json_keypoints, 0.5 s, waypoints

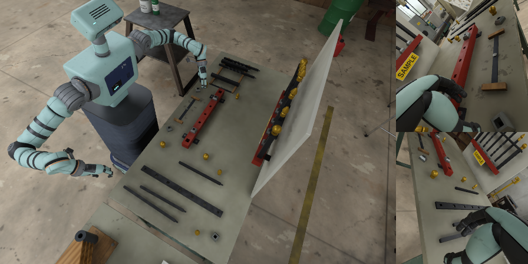R 302 -421 141, 0 0 -100, 82 58 0, 39, tips 12 13 105, 20 65 106, 6 65 105. L 384 351 78, 1 0 -100, -72 69 -1, 46, tips 12 -10 105, 20 -68 105, 5 -69 105. Base. Camera 798 -531 1015, -23 49 -84, 88 48 4
{"right": {"points": [301.7, -420.8, 260.8, 277.4, -437.7, 140.8, 325.6, -403.6, 140.8], "thumb": [12.4, 13.2, 104.6], "index": [20.2, 64.8, 105.6], "middle": [5.6, 64.9, 105.2]}, "left": {"points": [382.7, 351.4, 197.8, 360.4, 373.8, 77.4, 407.8, 328.4, 78.1], "thumb": [12.5, -10.3, 104.5], "index": [20.5, -68.3, 104.9], "middle": [5.3, -68.9, 104.9]}, "base": [0.0, 0.0, 0.000]}

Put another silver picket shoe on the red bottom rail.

{"right": {"points": [301.5, -420.5, 260.8, 277.2, -437.5, 140.9, 325.4, -403.5, 140.8], "thumb": [12.2, 13.2, 104.6], "middle": [5.6, 65.6, 105.2]}, "left": {"points": [355.4, 355.1, 160.4, 335.1, 380.7, 40.3, 376.4, 329.3, 40.5], "thumb": [12.6, -10.1, 104.5], "index": [20.4, -68.3, 104.9], "middle": [5.3, -69.1, 105.0]}}
